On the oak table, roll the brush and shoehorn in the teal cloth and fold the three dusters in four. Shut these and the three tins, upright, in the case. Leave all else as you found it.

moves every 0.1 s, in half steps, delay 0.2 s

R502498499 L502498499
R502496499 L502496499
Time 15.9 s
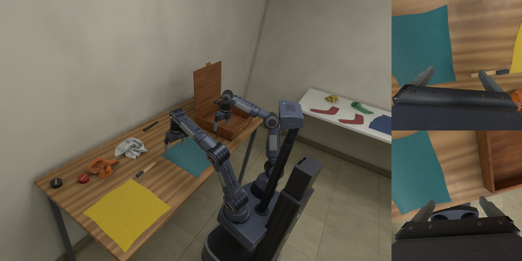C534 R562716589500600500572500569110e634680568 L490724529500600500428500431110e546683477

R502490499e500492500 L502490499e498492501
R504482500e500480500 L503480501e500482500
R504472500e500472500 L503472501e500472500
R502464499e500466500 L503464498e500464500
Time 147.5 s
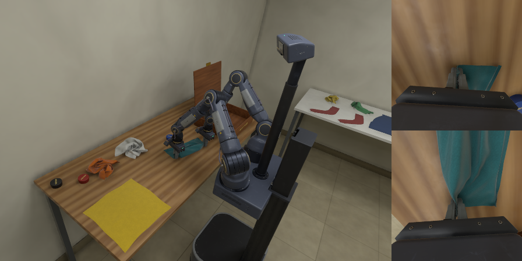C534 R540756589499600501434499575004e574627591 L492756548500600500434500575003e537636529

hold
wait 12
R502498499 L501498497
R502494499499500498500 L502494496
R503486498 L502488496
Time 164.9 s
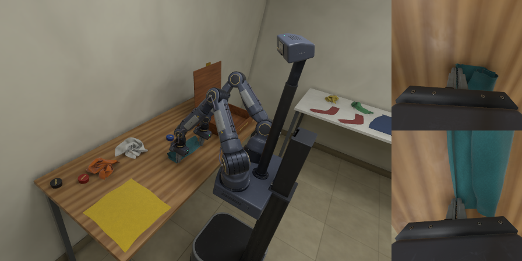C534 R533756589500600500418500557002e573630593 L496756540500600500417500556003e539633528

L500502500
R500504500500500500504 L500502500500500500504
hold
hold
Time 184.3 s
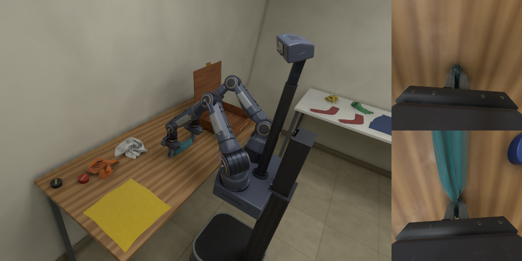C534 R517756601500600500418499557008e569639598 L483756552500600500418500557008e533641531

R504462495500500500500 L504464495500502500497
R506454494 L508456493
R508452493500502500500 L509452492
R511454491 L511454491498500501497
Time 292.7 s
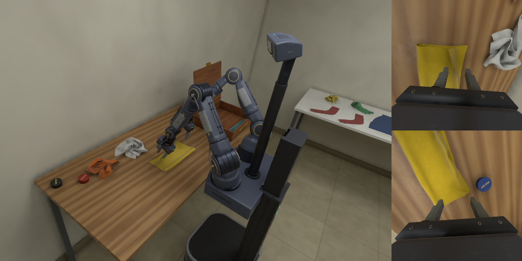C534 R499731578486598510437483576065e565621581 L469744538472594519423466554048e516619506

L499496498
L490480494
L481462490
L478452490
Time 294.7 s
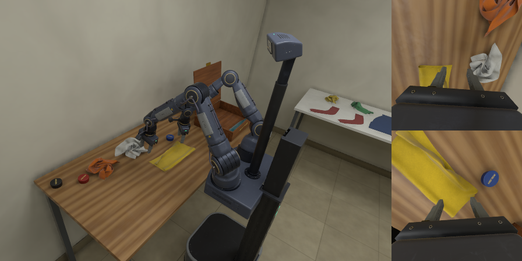C534 R496734570491599508470489595065e559623575 L447724523482598512420479556050e512615493

R495504484495526499500 L489496497
R496504481495526499500 L488496495
R496502481496526500500 L488496495499500498497
R496504481496526500500 L488496495
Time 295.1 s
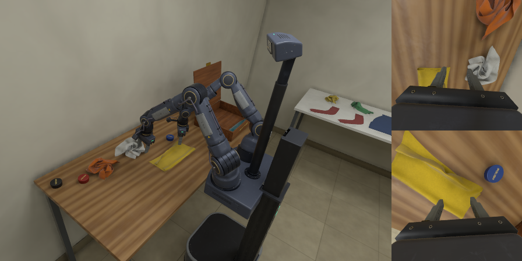C534 R494735567493600506491494599065e556624572 L443723522483598512420479556050e510616492

R494504482496526500500 L488496495
R495504484495524499500 L488496495
R494506482495524499500 L489496497
R494516482497524499500 L489496497
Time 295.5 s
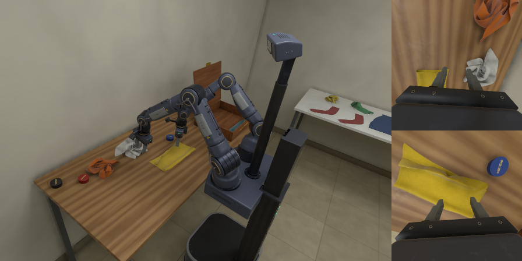C534 R492736563494600504508496600065e554625569 L440723521484598511419481556047e508617492

R494526482499524498500 L488496495499500498500
R494530482499524498500 L487496494
R494532482497524499500 L488496495
R494532482497524499500 L488496495
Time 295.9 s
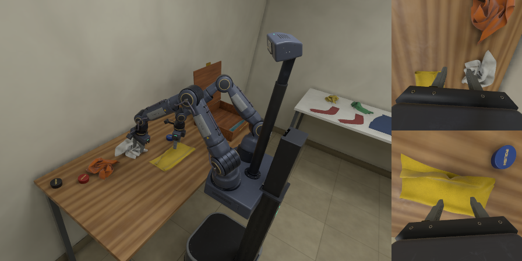C534 R491740560496600503526498597065e551627566 L437722520485598511419481556047e506618492

R495532484497524499500 L490496494498500501497
R495532484496522498500 L490496494
R495532484496522498500 L488494495499500498500
R495530484499522498500 L488496495
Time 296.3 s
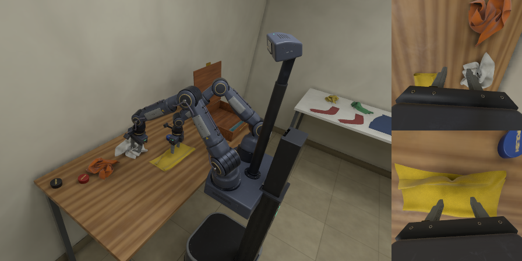C534 R489747556498600501543500590065e546632563 L434722519485598510419482556047e505619492

R494530482499522498500 L489496497
R498518489500514500500 L495496499
hold
R503498501
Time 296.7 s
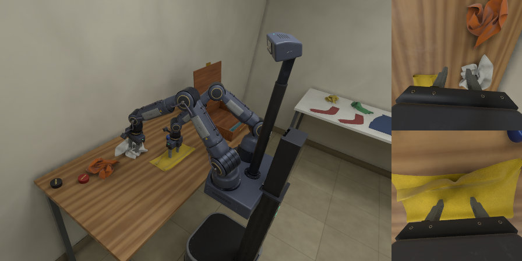C534 R487754552500600500556500583065e541637559 L431721518486598510419483556044e503621492

R501496502498500501500
hold
R503498501
hold
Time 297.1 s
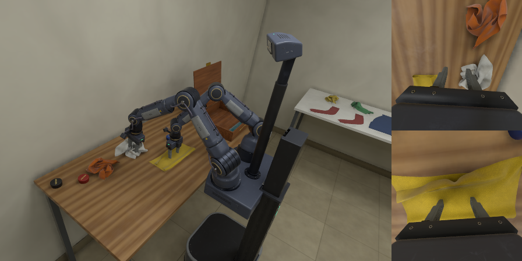C534 R487754553499600500557500582065e541638559 L431721518486598510419483556044e503621492

hold
L504498500
hold
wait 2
R502500499
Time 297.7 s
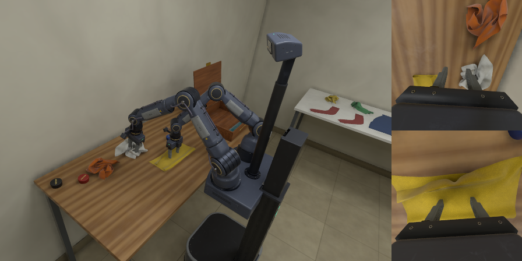C534 R488754553499600500557501582065e541638559 L431721518486598510419483556044e503621491

R502504499
R503506501
R503506501
R503504501
R503504501
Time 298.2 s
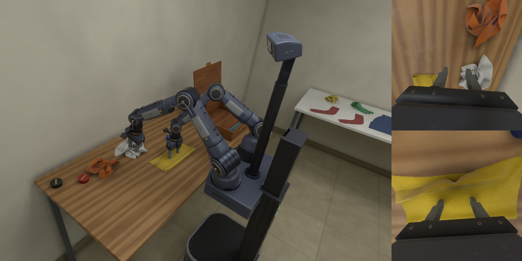C534 R488755552499600500557500582065e541639559 L431721518486598510419483556044e503621491

R503506501500500500494
R504508500
R506508499
R506506499
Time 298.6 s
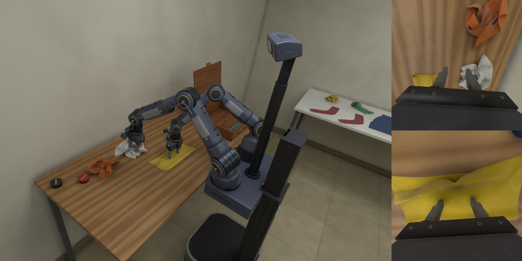C534 R488756552499600500557500582065e540639559 L431721518486598510419483556044e503621491

R507506496500500500494
R509506495
R510506497500500500494
R510506497
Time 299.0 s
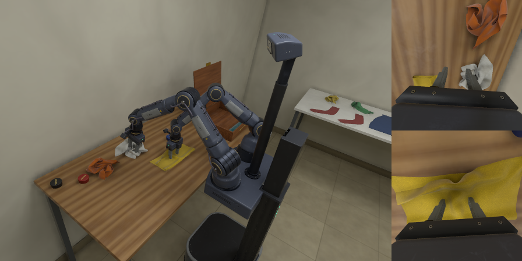C534 R488756552499600501557500582056e540639558 L431721518486598510419483556044e503621492

R510504497499500498494
R510506497
R510506497499500498494
hold
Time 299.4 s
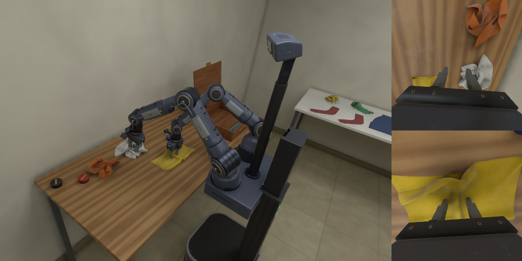C534 R488756552499600500557500582045e541638558 L431721518486598510419483556044e503621491

R510504497500500500494
R510506497
R510506497500500500494
R509504495
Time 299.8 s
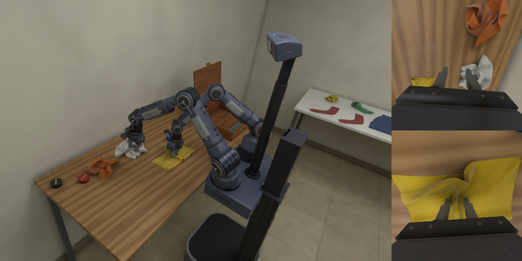C534 R489756551499600500557500582033e541638558 L431721518486598510419483556044e503621491

R509506495499500498494
R510506497
R510506497499500498494
R510504497
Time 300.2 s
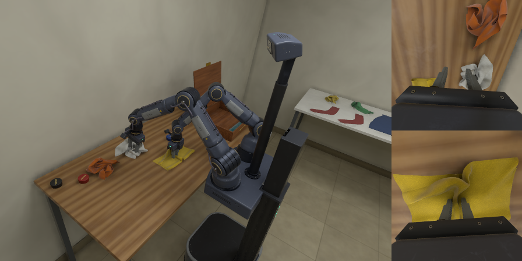C534 R490756551499600500557500582022e541638558 L431721518486598510419483556044e503621491

R509506495500498500494 L503498501
hold
R505506497500500500496
hold
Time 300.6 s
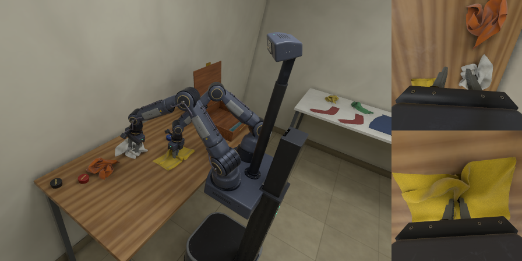C534 R490756550499600501557500582013e541637557 L431721518486598510419483556044e503621491

hold
hold
R504500500499500498494
R506502499497500499494
R503502498497500499495
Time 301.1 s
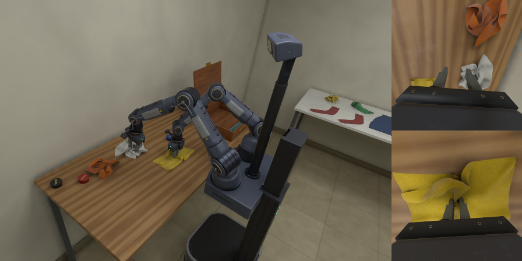C534 R490756550499600501557500582012e541637557 L431721518486598510419483556044e503621492

R503498498499498498495
R504488500499498498495
R504476500
R503470501
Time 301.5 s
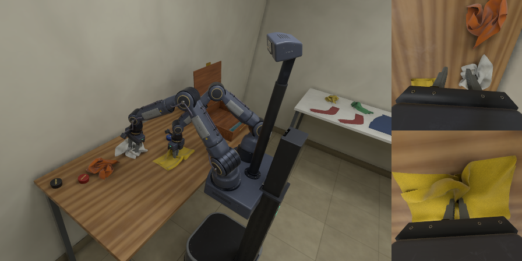C534 R491755550500600500557500582009e542637558 L431721518486598510419483556044e503621491

R502470499
R502468499
R503468501 L503498501
R504464502
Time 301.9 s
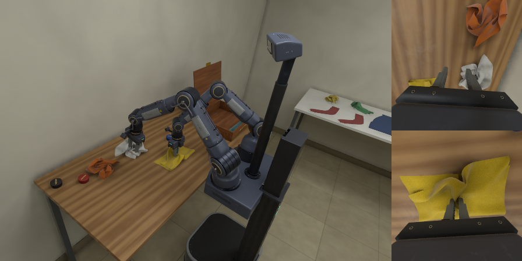C534 R491750550500600499557501582009e544633558 L431721518486598510419483556044e503621491

R505460504
R506458506
R506458506
R506456506
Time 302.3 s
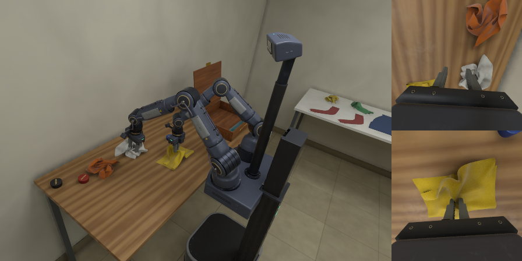C534 R491743550500600499557501582009e547630559 L431721518486598510419483556044e503621491

R506456506
R507456505
R506458503
R505458504
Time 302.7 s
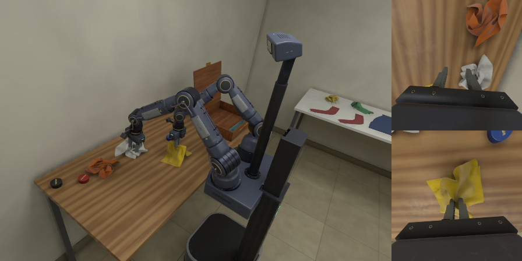C534 R492733552500600499557501582009e553624560 L431721518486598510419483556044e503621492

R506458506
R506456506
R505460504
R504474502
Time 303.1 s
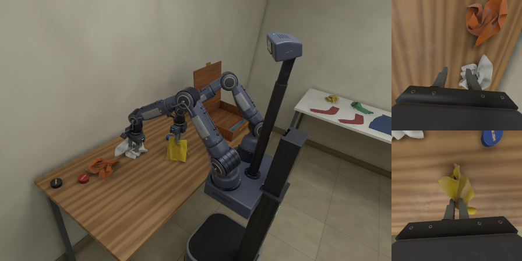C534 R493725553500600499557501582009e556621561 L431721518486598510419483556044e503621492

R503490501
hold
hold
hold
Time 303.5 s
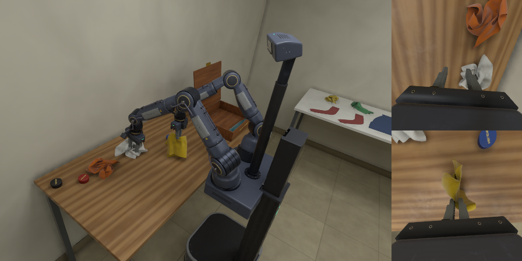C534 R493720553501600499557500582009e559618561 L431721518486598510419483556044e503621492

hold
hold
hold
hold
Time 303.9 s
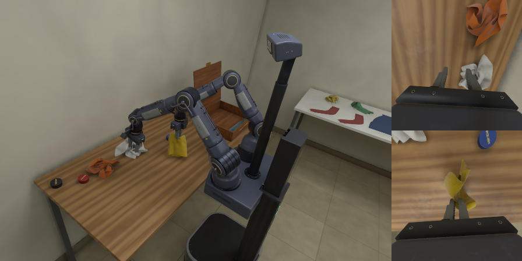C534 R493719553501600499557500582009e559618561 L431721518486598510419483556044e503621492

hold
hold
hold
hold
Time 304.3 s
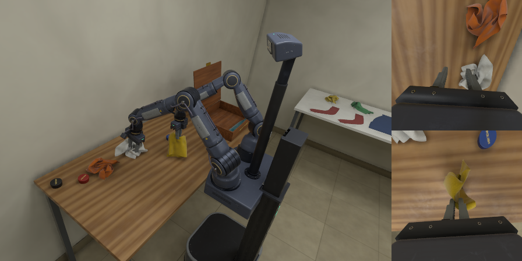C534 R493719553501600499557500582009e559618561 L431721518486598510419483556044e503621492

hold
hold
hold
hold
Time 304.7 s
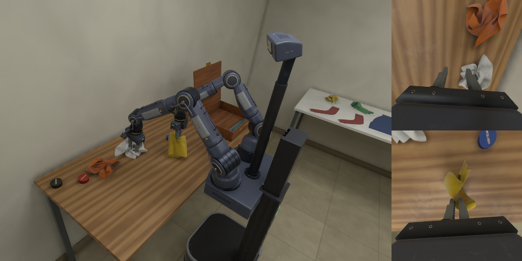C534 R493719553501600499557500582009e559618561 L431721518486598510419483556044e503621492

hold
hold
hold
hold
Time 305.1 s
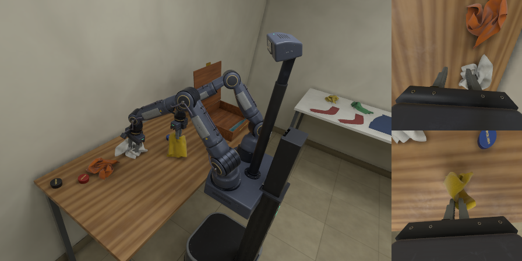C534 R493719553501600499557500582009e559618561 L431721518486598510419483556044e503621492

hold
hold
hold
hold
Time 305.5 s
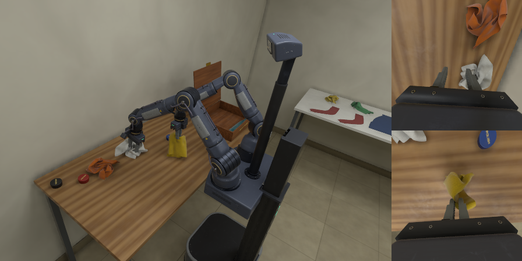C534 R493719553501600499557500582009e559618561 L431721518486598510419483556044e503621492

hold
hold
hold
R501498506500484500500
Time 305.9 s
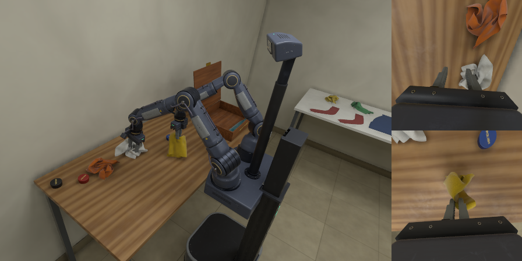C534 R493719553501600499557500582009e559618561 L431721518486598510419483556044e503621492

R499496510500468500500
R498496513500462500500
R498496513501462502500
R498496513501462502500
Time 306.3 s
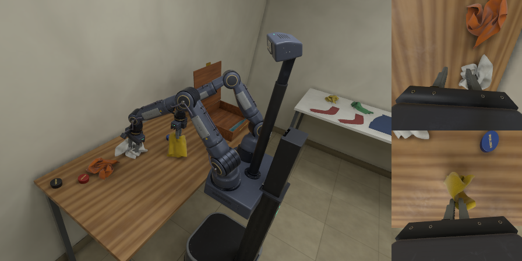C534 R492719554501600499547500588009e558619562 L431721518486598510419483556044e503621492

R498496513500462500500
R498496513500462500500
R497496511500462500500
R495494512500462500500
